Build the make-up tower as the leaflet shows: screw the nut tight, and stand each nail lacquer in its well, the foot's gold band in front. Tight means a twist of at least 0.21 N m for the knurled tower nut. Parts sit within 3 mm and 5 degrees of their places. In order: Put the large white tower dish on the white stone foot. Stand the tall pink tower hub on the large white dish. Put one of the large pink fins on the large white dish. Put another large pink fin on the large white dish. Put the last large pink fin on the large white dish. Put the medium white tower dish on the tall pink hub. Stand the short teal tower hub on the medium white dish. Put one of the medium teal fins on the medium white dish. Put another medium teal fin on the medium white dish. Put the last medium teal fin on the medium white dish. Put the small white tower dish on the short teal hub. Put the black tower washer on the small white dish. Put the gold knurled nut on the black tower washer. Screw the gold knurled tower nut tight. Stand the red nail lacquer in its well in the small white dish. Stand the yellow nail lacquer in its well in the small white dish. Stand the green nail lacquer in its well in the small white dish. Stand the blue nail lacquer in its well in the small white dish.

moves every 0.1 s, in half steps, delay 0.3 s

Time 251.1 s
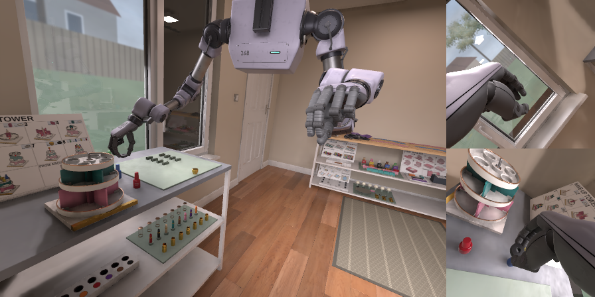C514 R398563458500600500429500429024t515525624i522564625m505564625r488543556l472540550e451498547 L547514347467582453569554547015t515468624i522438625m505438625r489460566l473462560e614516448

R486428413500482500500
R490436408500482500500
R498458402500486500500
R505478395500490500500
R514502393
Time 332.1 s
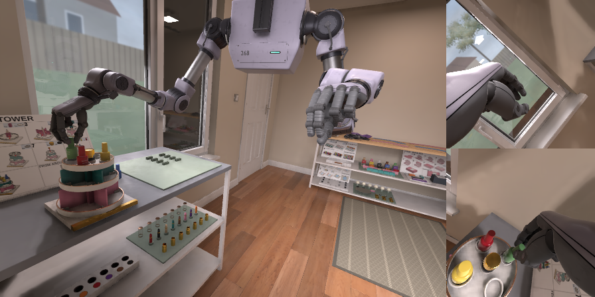C514 R387542405499600492446493416006t515536624i521557625m505557625r488543555l472540551e448509494 L547514347467582453569554547015t515468624i522438625m505438625r489460566l473462560e614516448

R500512500
hold
hold
hold
hold
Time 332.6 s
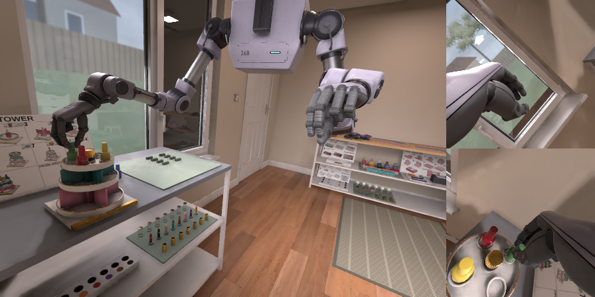C514 R387545405499600492446493416006t515536624i521557625m505557625r488543555l472540551e449509494 L547514347467582453569554547015t515468624i522438625m505438625r489460566l473462560e614516448

hold
R502500499
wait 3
Rt502515495i499492497m500493497
Rt500499500i500499500m500499500
Ri500501500m500501500
hold
Rt500501500i500501500m500501500
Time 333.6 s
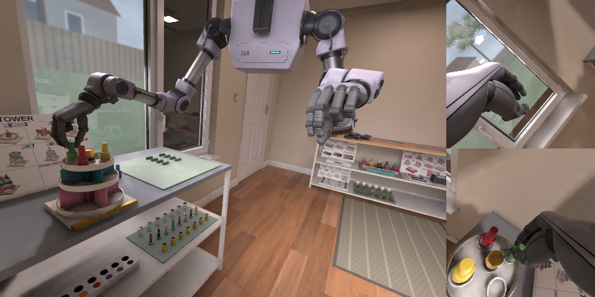C514 R387545405498600492446493416007t515535624i521557625m505557625r488543555l472540551e449509494 L547514347467582453569554547015t515468624i522438625m505438625r489460566l473462560e614516448

Rt500500499i500501500m500501500
Rt500496500i501505500m500505500r500500501
Rt500491500i501510500m500510500r500498505l500499504
Ri501508500r500499505
Rt500496500m500504500r500499505l500499505
Rr500499505l500499504
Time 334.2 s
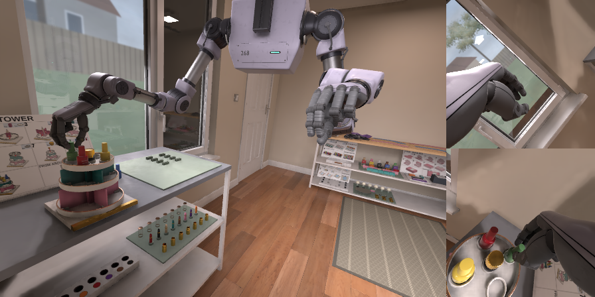C514 R387545405499600492446493416016t515531624i522562625m505562625r488543556l472540551e449509494 L547514347467582453569554547015t515468624i522438625m505438625r489460566l473462560e614516448

Rr500499505l500499504
Rr500499504
hold
hold
R500478500
